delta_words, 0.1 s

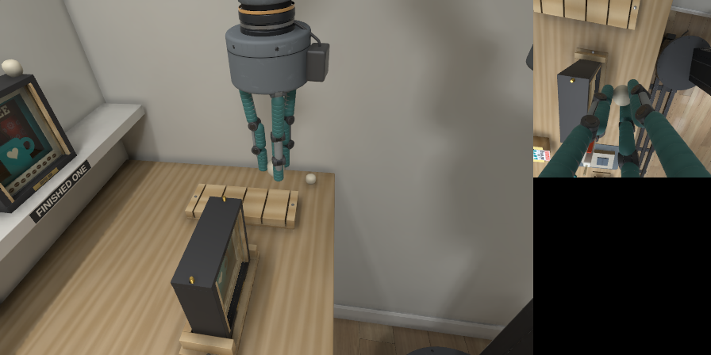R -2 293 387, 1 100 0, 74 -1 67, 24. Base. Camera 547, -3 64 77, 100 5 0

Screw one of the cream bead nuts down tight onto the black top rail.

R left 31 up 1 near 42 ccw 10 close 9 B500500500
